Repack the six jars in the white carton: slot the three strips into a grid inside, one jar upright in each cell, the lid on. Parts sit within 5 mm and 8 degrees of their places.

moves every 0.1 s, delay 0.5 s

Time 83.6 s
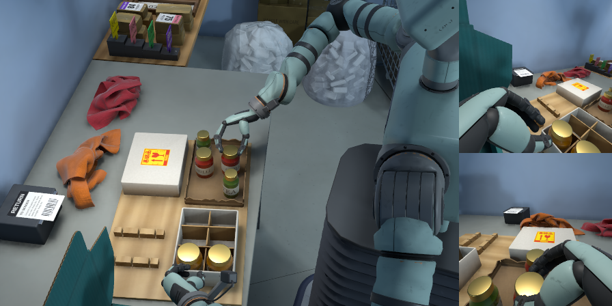C545 R498730484484569429403501523033t513516604i517561605m503562605e573681565 L482711383526564572594499467015t513474605i518447605m504447606e560705325

R479492441500497501500e455508459
R479497440500498500500e457510453
R479499440500498500500e462509449
R480502441500498501500e468509448
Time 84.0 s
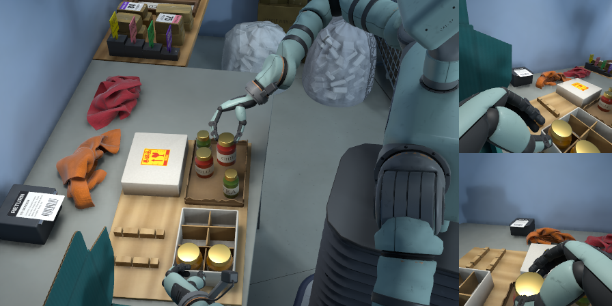C545 R494712475485569429402501522033t513516604i517561605m503562605e566669564 L482711383526564572594499467015t513474605i518447605m504447606e560705325

R482507448499498501500e476510450
R486513457499498501500e483513457
R491510473500499501500
R496506488
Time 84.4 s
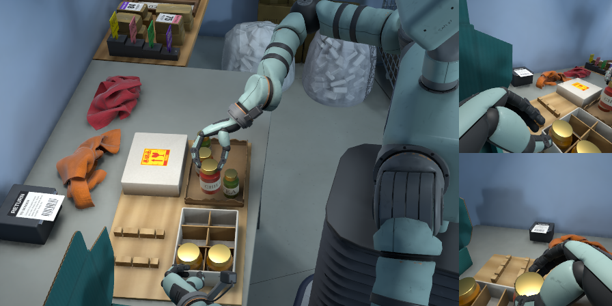C545 R485710448488569429402501518033t513516604i517561605m503562605e547671546 L482712383526564572594499467015t513474605i518447605m504447606e560705325

R499502497
Rt500515497
hold
hold
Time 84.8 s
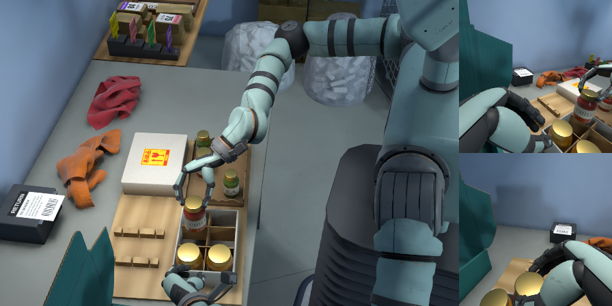C545 R479715426490569428401501514033t513516604i517561605m503562605e536675524 L482712382526564572594499467015t513474605i518447605m504447606e560705325

R501501500501500500500
R501505500502500500500
R501512501
R502519501
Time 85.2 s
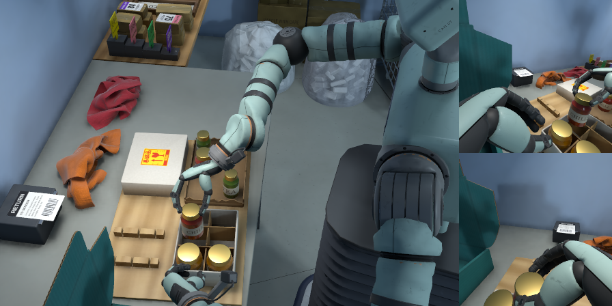C545 R478716424490569428401500515033t513516604i517561605m503562605e535677520 L482711383526564572594499467015t513474605i518447605m504447606e560705325

R502522501
R501522501e504513495
R502520501
R502517500t501512498i500493499m501495499
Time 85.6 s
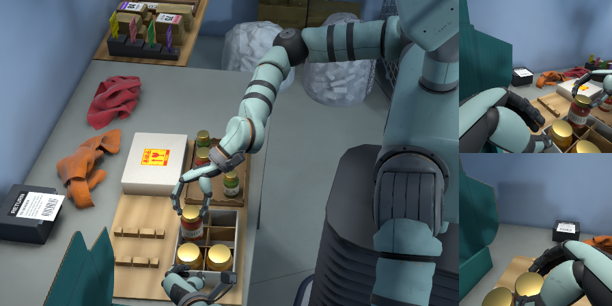C545 R477719424490570430401500515033t512516604i517561605m503562605e535677519 L482711383526564572594499467015t513474605i518447605m504447606e560705325

R501511500t500504500i500498500m500498500
R501503501t500499500i500501500m500501500
Rt500499500i500501500m500501500
Rt500498500i500502500m500502500
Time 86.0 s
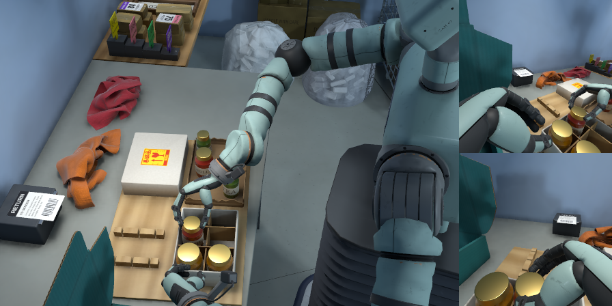C545 R477729424490570430401500515033t512516604i517561605m503562605e537684518 L482711383526564572594499467015t513474605i518447605m504447606e560705325

Rt500498500i500502500m500502500
Rt500497500i500503500m500503500
Rt500498500
Rt500499500
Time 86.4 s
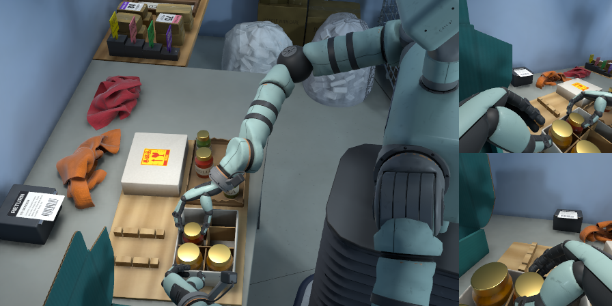C545 R477733424490570430401500514036t512514605i517562605m503564606e538688517 L482711383526564572594499467015t513474605i518447605m504447606e560705325

R502497501
R502489505
R502481511i500501500
R503482526499502500500e503488524
R505487542499504500500t501498500i500503500m500502500e511492536
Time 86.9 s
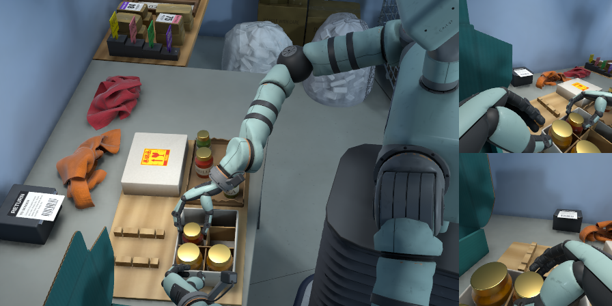C545 R477733424490570430401500515042t512512605i517565605m503567606e538688517 L482711383526564572594499467015t513474605i518447605m504447606e560705325

R506493555499505501500e519495543
R507497562498505501500e525496546
R507499565498505500500t500499500e529495546
R507500565498505500500e530493542
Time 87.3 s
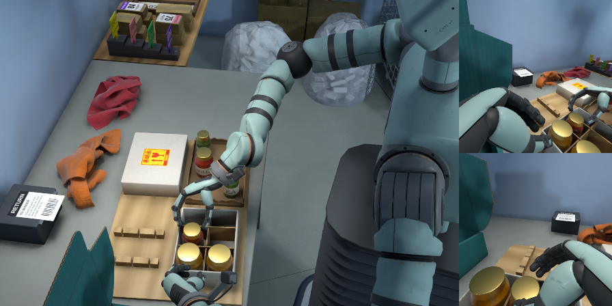C545 R478729427490570430401500515043t512511605i517566605m503567606e538685520 L482711383526564572594499467015t513474605i518447605m504447606e560705325

R507499562498505501500e531491537
R506498557499504501500
R505499543499503500500
R504499528499502500500
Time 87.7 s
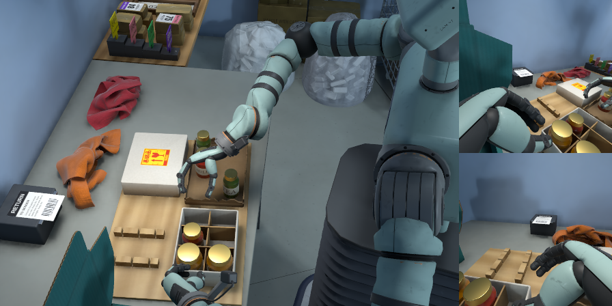C545 R479726449484569429402500522046t513510605i518568605m503569606e545682539 L482711383526564572594499467015t513474605i518447605m504447606e560705325

R502499514
R501499504500501500500
hold
hold
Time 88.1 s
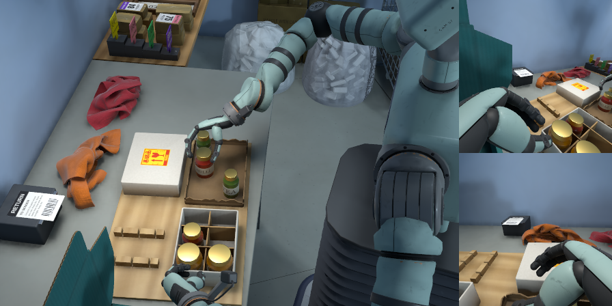C545 R480726477478567429404499529047t513510605i518569605m503569606e559679556 L482711383526564572594499467015t513474605i518447605m504447606e560705325

R501503499
R501508499t500503500i500497500m500497500
R501514500t500505500i500495500m500494500
R502517500
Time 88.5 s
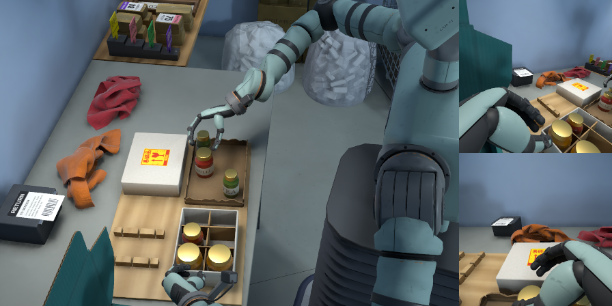C545 R481726485477566429405500531047t513510605i518569605m503569606e563678560 L482711383526564572594499467015t513474605i518447605m504447606e560705325

R501511501t500505500i500495500m500494500
Rt500504500i500495500m500494500
Rt499500500i500495500m500499500
Ri500498500m500500499
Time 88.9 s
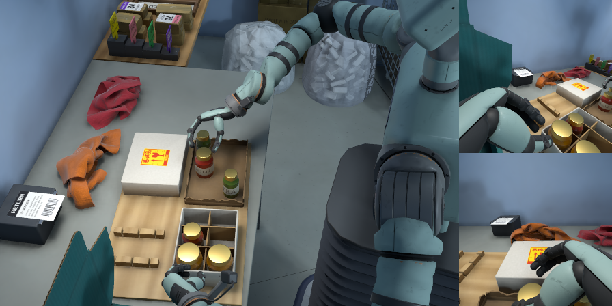C545 R480728484476566429405500531046t513510605i518568605m503569606e563680559 L482711383526564572594499467015t513474605i518447605m504447606e560705325

Rt500506499i500498500m500497499
Rt501513498i500495499m500494499
Rt501515497i500493498m500494498
hold
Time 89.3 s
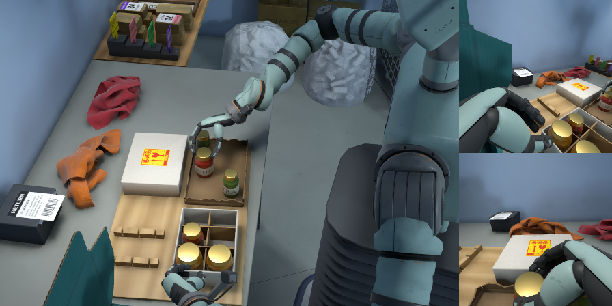C545 R480734484476566429405500531036t513514605i517562605m503563606e564684558 L482711383526564572594499467015t513474605i518447605m504447606e560705325

R502498499i500492498m500493498
R502493496500499500500
R503485490500498500500
R505471475500496500500e486480497
R508460460500493500500t501515498
R511464448500491500500t501516497i500491498m501493498
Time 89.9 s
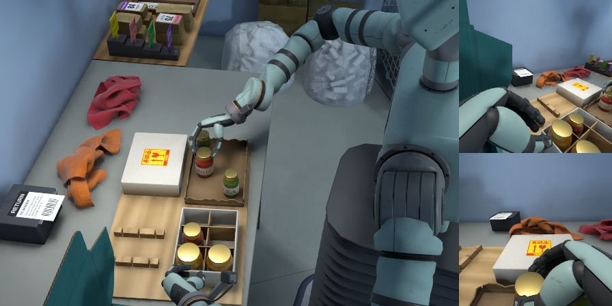C545 R481734484476566429405500532034t513515604i518561605m503562605e564684558 L482711383526564572594499467015t513474605i518447605m504447606e560705325

R512475440500490500500
R512486437500489500500e470497470
R512494438499489500500e471501465
R512498440499489500500e474504463
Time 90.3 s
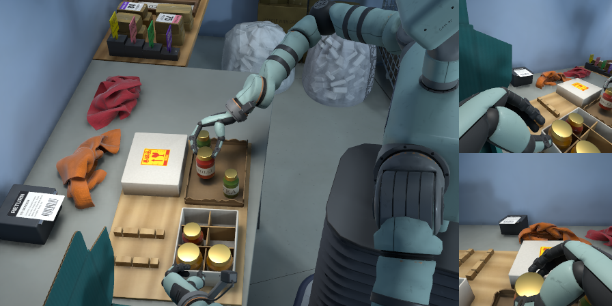C545 R482725476480566428404500527033t513515604i518561605m503562605e560679557 L482711383526564572594499467015t513474605i518447605m504447606e560705325

R512498443500490500500e477504462
R510497455500493500500e482502468
R507498469500495500500e489501477
R504498485e495501488
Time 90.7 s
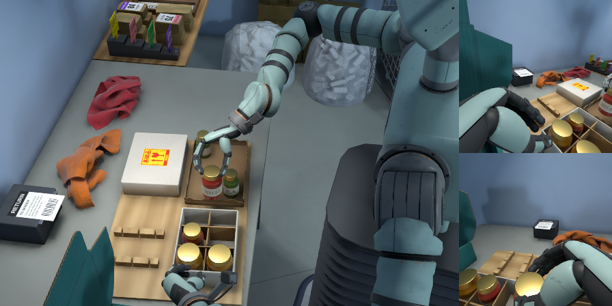C545 R488716449491567426401500511033t513515605i518560605m503562605e548675547 L482711383526564572594499467015t513474605i518447605m504447606e560705325

R502498496499499501500e498500496
Re499500499
hold
hold
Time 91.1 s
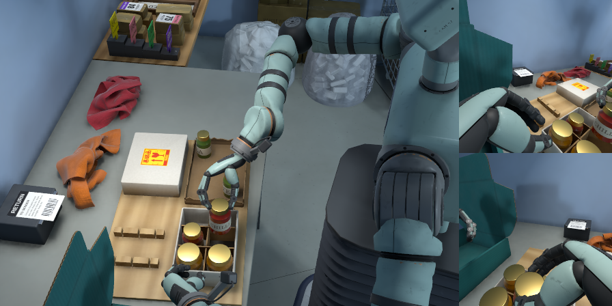C545 R493716426502567426400501498033t513515605i518560605m504562605e539676531 L482712382526564572594499467015t513474605i518447605m504447606e560705325

hold
R502500500502500499500t502516496i499491498
R501504500503500499500
R501512500
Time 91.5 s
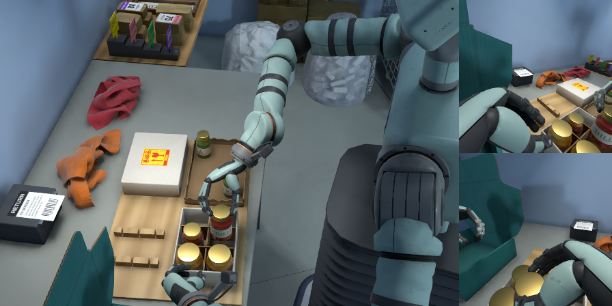C545 R494716424502566425400500497033t513515605i518560605m504562605e538677528 L482711383526564572594499467015t513474605i518447605m504447606e560705325

R502519500501500500500
R502522501
R501522501
R501520501
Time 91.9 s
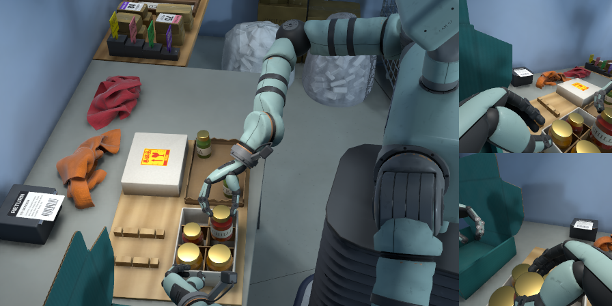C545 R494717423503568426400501497033t513515604i518560605m504562605e537676527 L482711383526564572594499467015t513474605i518447605m504447606e560705325

R502517501t501512498i500493499m500495499
R502511501t500504500i500498500m500498500
R501504500t500499500i500501500m500501500
Rt500499500i500501500m500501500
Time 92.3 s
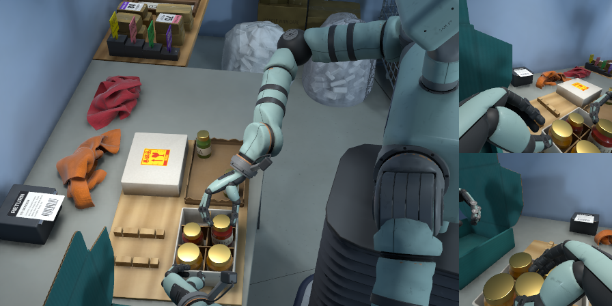C545 R494726423503569427400501497033t513515604i518560605m504562605e538681526 L482711383526564572594499467015t513474605i518447605m504447606e560705325

R501498501t500499500i500502500m500502500
Rt500498500i500503500m500503500
Rt500498500
Rt500498500
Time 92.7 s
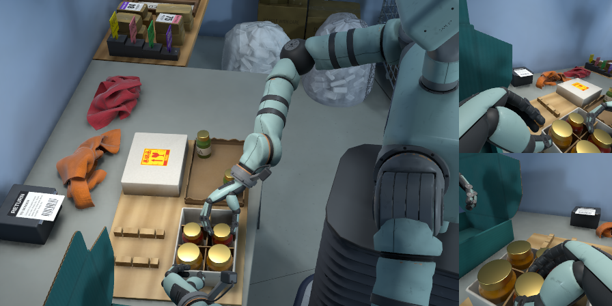C545 R494733423503569427400501496035t513514604i518561605m503562606e540688525 L482711383526564572594499467015t513474605i518447605m504447606e560705325

hold
R501497501
R501489505500501500500t500501500i500501500m500501500e497489504
R500481511500502500500
R498482526500504500500i500501500
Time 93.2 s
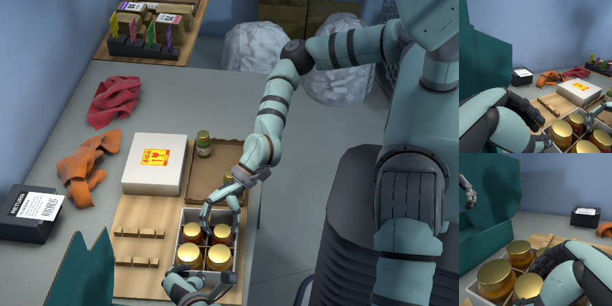C545 R494733423503569427400501497041t513511604i518564605m503565606e540688524 L482711383526564572594499467015t513474605i518447605m504447606e560705325

R496487542499507500500m500499499
R494493554499508500500t500505500i500497500m500497499e519494537
R493497561499509501500t500502500i500499500m500499500e523493538
R493499563499510501500t500504500i500498500m500499500e527493537
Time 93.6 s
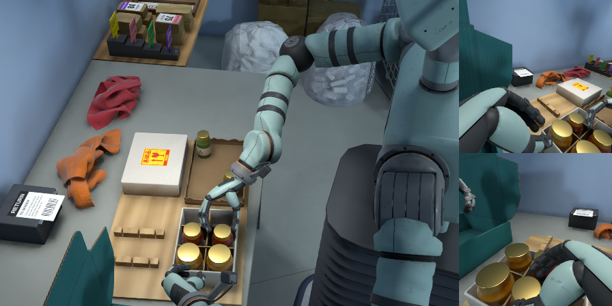C545 R493731425502569428400501498042t513511604i518565605m503566606e540686525 L482711383526564572594499467015t513474605i518447605m504447606e560705325

R493499564499510500500t500499500i500501500m500501500
R492499564500510500500
R492499563500511500500
R492499563499511501500e526491523
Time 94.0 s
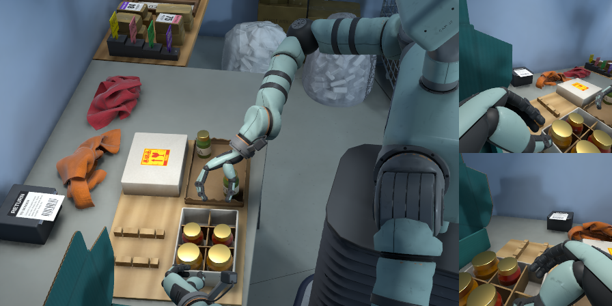C545 R490726445494568427400501509039t513513605i518564605m503565605e545682538 L482711383526564572594499467015t513474605i518447605m504447606e560705325

R493499561499510501500
R494499551500508500500
R496498538500506500500
R498498522500504501500
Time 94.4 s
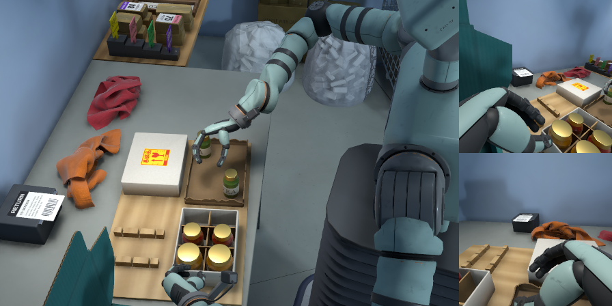C545 R484726473482567428403500524039t513514605i518565605m503565605e557679554 L482711383526564572594499467015t513474605i518447605m504447606e561705325

R499499508
R500499502
hold
hold
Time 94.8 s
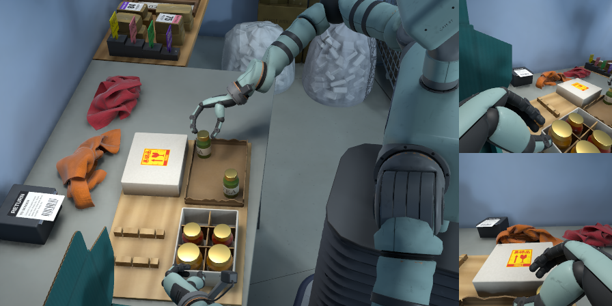C545 R480726498472566431407501537039t513513604i518565605m503566605e567675564 L482711383526564572594499467015t513474605i518447605m504447606e560705325

R502503499
R502508499t500503500i500498500m500498500
R501514500t500505500i500495500m500495500
R501517500
R501511500t500505500i500496500m500495500
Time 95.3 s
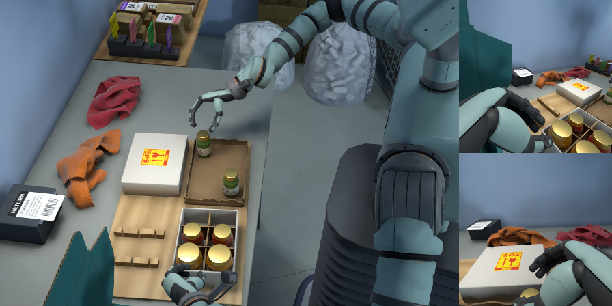C545 R479726502470566431408500540039t513513604i518565605m503566605e570674565 L482711383526564572594499467015t513474605i518447605m504447606e560705325

R501504500t500504500i500496500m500495500
Rt499504500i500496500
Rt499499500i500495500m500501500
Rt500505499i500498500m500499500
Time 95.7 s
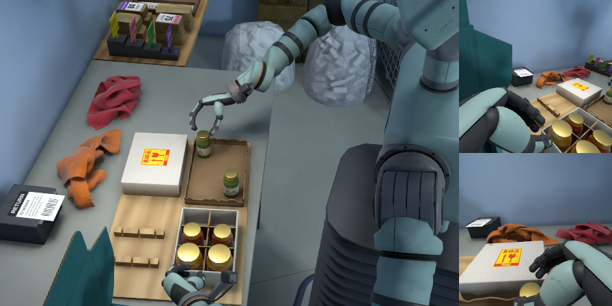C545 R479730501470566431408500540036t513515605i518563605m503564605e570678564 L482711383526564572594499467015t513474605i518447605m504447606e560705325

Rt500510498i500496499m500497499
Rt501516496i499493498m500495499
Rt501514497
R501498500t501514497i499491498m500494499
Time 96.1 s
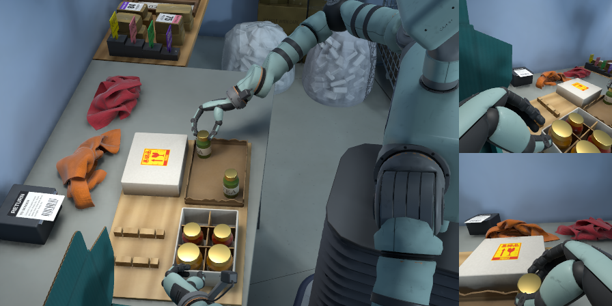C545 R479734501470566431408500540028t513518605i518559605m503559605e570681563 L482711383526564572594499467015t513474605i518447605m504447606e560705325

R501493496
R501485490500499499500
R500471475500497500500e484480497
R499461459499495500500
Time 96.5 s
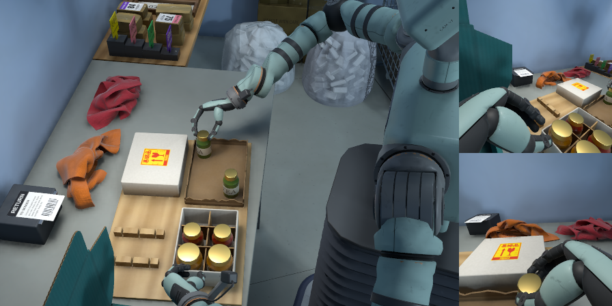C545 R479734501470566431408500540026t513520604i518558605m503559605e570681563 L482711383526564572594499467015t513474605i518447605m504447606e560705325

R498465446500493500500
R497474438500492500500
R497486436500492500500e465500470
R498494436500493500500e466504465
